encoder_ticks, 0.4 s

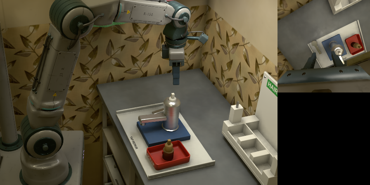R joints -17 12 12 96 -5 70 34, 484 204 1034, 6 -1 -100, -8 -100 0, 50. Torso joints 410. Camera 268 -1086 1853, 6 82 -56, 100 -5 3
1859,2182,2183,3138,1993,2841,2435,50,410

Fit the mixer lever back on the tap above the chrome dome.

1817,2240,2212,3148,1950,2743,2413,50,410
